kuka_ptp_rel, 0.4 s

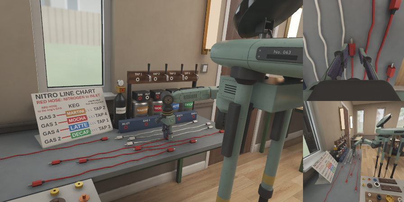R joints 56 97 -96 123 89 -88 158, 634 3 766, 2 -14 -99, -100 1 -2, 29. Torso joints 600. Base. Camera -259 665 1271, 83 -49 -25, -50 -87 5

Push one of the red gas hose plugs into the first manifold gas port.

PTP_REL {A1 0.31, A2 0.85, A3 1.40, A4 -0.20, A5 1.65, A6 -0.65, A7 -1.05}
GRIP(29.1)
SET_torso({t1 0.8})
